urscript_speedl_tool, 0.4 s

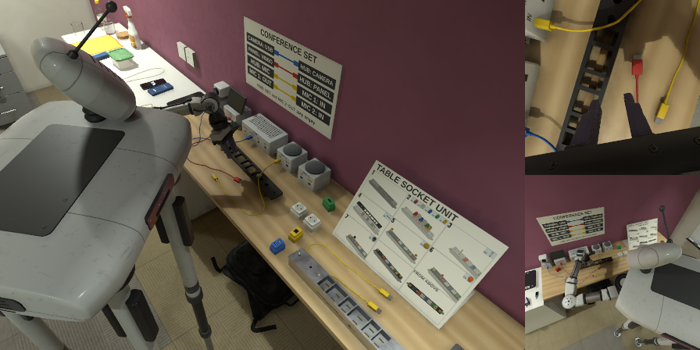R -123 917 1120, 30 94 -14, -43 0 -90, 32. Base. Camera 1007, 0 68 73, 100 0 0

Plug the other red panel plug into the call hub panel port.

speedl(in_tool([0.068, 0.094, 0.078, -0.14, 0.00, 0.39]), a=5)
rq_move(181)
set_base([0.000, 0.000, 0.000])
